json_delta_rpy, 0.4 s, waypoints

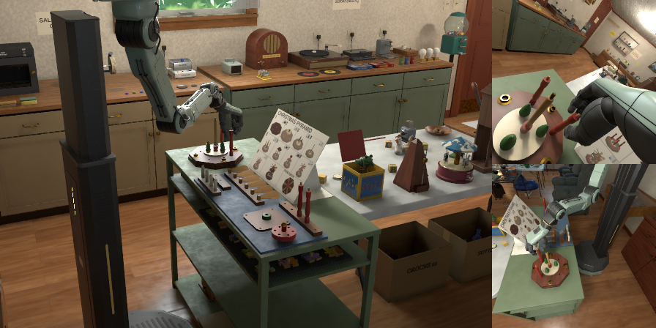R 632 382 947, 7 -1 -100, 96 26 7, 28, tips 19 33 149, 31 80 150, 8 80 150, -13 49 77. Base. Camera -529 -1707 1772, 47 79 -38, 86 -51 1

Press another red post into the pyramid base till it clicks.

{"arm": {"position": {"x": 0.3, "y": -0.5, "z": 29.5}, "grip": 0.23, "thumb": {"thumb_x": 0.2, "thumb_y": 0.2, "thumb_z": 0.1}, "index": {"index_x": 0.0, "index_y": 0.0, "index_z": 0.1}, "middle": {"middle_x": 0.0, "middle_y": 0.5, "middle_z": 0.0}, "ring": {"ring_x": 0.0, "ring_y": 0.0, "ring_z": 2.6}}, "base": {"forward": -0.1, "left": 0.0, "turn_left": 0.0}}
